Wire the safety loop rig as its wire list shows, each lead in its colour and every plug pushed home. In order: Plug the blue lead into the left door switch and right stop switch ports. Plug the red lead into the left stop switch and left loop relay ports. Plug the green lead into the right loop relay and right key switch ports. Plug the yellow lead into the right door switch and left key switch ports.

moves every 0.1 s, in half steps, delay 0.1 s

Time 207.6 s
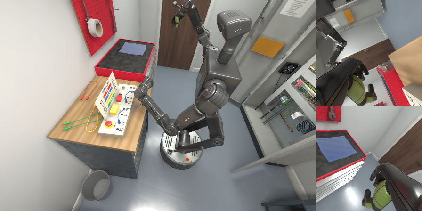C549 R540595564490599487464509593015t517526607i517568608m506543574r490540566l479539559e606599542 L486652436453533582413500450016t517475606i517432608m506457574r490460566l478461560e539668349

B508487564
B509486569
B510485573
B510485576
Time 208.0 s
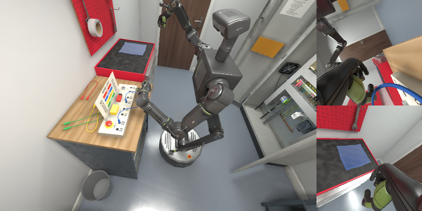C549 R509594555492599485447509585015t517526607i517568608m506543574r490540566l479539559e578599546 L481652419438533571424500435016t517475606i517432608m506457574r490460566l478461560e549668344

B510484579
B510484581
B511484582
B511484582
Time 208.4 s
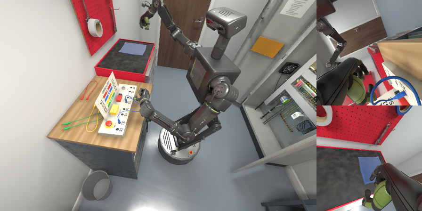C549 R474594537496599484429509570015t517526607i517568608m506543574r490540566l479539559e543599544 L478652397423533555442500419016t517475606i517432608m506457574r490460566l478461560e563668340

B511483582
B510484581
B510485578
B509485574
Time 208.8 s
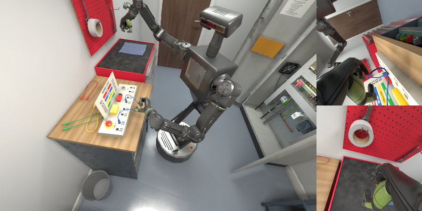C549 R442595508501599483414509550015t517526607i517568608m506543574r490540566l479539559e508599533 L481652375412533534464500407016t517475606i517432608m506457574r490460566l478461560e577668340

B509485570
B508487565
B508488559
B507489553
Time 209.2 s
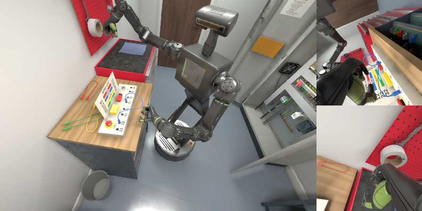C549 R422594479504599484405509531015t517526607i517568608m506543574r490540566l479539559e480599516 L488652356407533515484500401016t517475606i517432608m506457574r490460566l478461560e589668343

B506491547
B504493539
B503494531
B503495523
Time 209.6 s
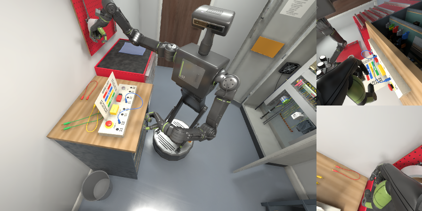C549 R411595456506599485402509517015t517526607i517568608m506543574r490540566l479539559e464599502 L495652345406533501499500400016t517475606i517432608m506457574r490460566l478461560e597668346

B502497515
hold
R503498500
hold
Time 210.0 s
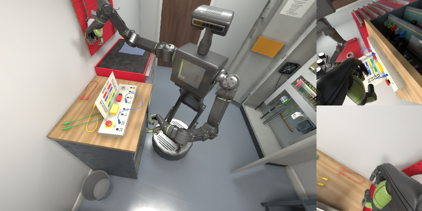C549 R409595448507599485401509512015t517526607i517568608m506543574r490540566l479539559e459599497 L498652341406533496504500400016t517475606i517432608m506457574r490460566l478461560e600668347

hold
hold
hold
R498508496
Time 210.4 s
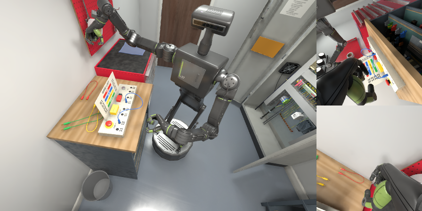C549 R409594449507599485401509512015t517526607i517568608m506543574r490540566l479539559e460599497 L498652341406533496504500400016t517475606i517432608m506457574r490460566l478461560e599668347

R493520490
R485540479
R477560471
R465582463
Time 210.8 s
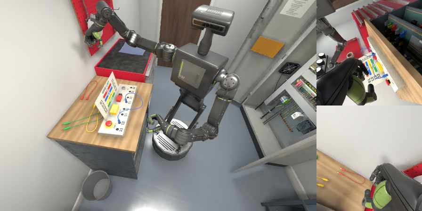C549 R407600446507599485401509512015t517526607i517568608m506543574r490540566l479539559e460600498 L498652341406533497504500400016t517475606i517432608m506457574r490460566l478461560e599668347

R458598455
R455604453
R454606452
R455606450
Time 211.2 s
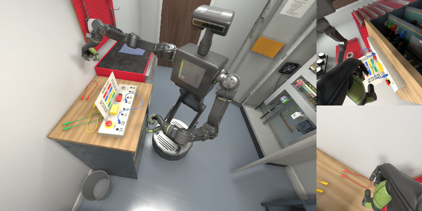C549 R397620437507599485401509512015t517526607i517568608m506543574r490540566l479539559e460604497 L498652341406533496504500400016t517475606i517432608m506457574r490460566l478461560e599668347

R455606450
R455606450499502502500
R457608454e485536449
R462608460
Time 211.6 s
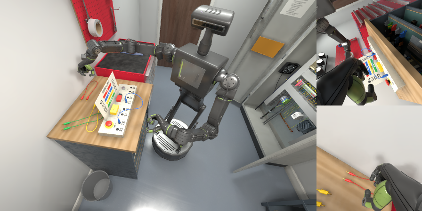C549 R387644427507599485401509512015t517526607i517568608m506543574r490540566l479539559e456612488 L498652341406533496504500400016t517475606i517432608m506457574r490460566l478461560e599668347

R471606469
R482596477
R491578486
R497554493
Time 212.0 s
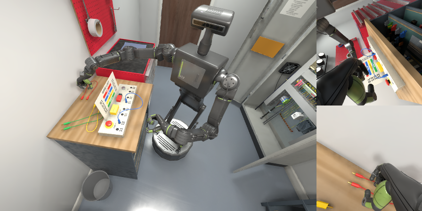C549 R380667420507599485401509512015t517526607i517568608m506543574r490540566l479539559e455620480 L498652341406533496504500400016t517475606i517432608m506457574r490460566l478461560e599668347

R501532498
R502512501
R502500501
R503496500500500500500
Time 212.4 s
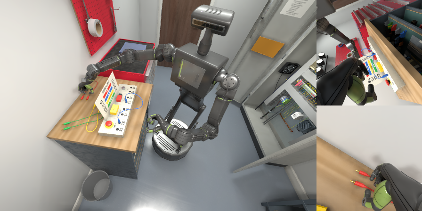C549 R379676419507599485401508512015t517526607i517568608m506543574r490540566l479539559e455623478 L498652341406533496504500400016t517475606i517432608m506457574r490460566l478461560e599668347

hold
R503498500t500503500i500499500
R503508500500502500500t500503499i500497499r500500499
R504518498t500503500i500497500r500499500
R502526497t500501499i500498499r500500499
